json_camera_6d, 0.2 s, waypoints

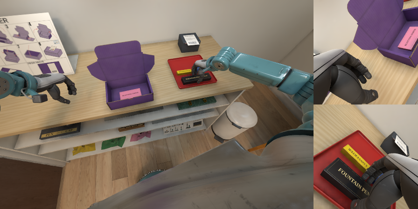R 225 -155 693, 0 54 84, -22 -82 52, 48, tips 15 15 124, 21 78 125, 4 79 125. L -337 -31 473, 0 54 84, -10 84 -53, 26, tips 15 -26 125, 21 -67 125, 4 -67 126. Base. Camera 529, 0 -53 -85
{"right": {"position": [0.225, -0.155, 0.693], "rotation": [-0.975, 0.189, -0.118, -0.223, -0.823, 0.523], "gripper": 0.048, "thumb": [0.015, 0.015, 0.124], "index": [0.021, 0.078, 0.125], "middle": [0.004, 0.079, 0.125]}, "left": {"position": [-0.337, -0.031, 0.473], "rotation": [0.995, 0.082, -0.048, -0.095, 0.840, -0.535], "gripper": 0.026, "thumb": [0.015, -0.026, 0.125], "index": [0.021, -0.067, 0.125], "middle": [0.004, -0.067, 0.126]}, "base": [0.000, 0.000, 0.000]}

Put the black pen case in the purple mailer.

{"right": {"position": [0.225, -0.152, 0.698], "rotation": [-0.975, 0.189, -0.118, -0.223, -0.824, 0.520], "gripper": 0.049, "thumb": [0.015, 0.015, 0.124], "index": [0.021, 0.078, 0.125], "middle": [0.004, 0.080, 0.125]}, "left": {"position": [-0.337, -0.031, 0.473], "rotation": [0.995, 0.082, -0.048, -0.095, 0.840, -0.534], "gripper": 0.026, "thumb": [0.015, -0.026, 0.125], "index": [0.021, -0.068, 0.126], "middle": [0.004, -0.067, 0.125]}, "base": [0.000, 0.000, 0.000]}
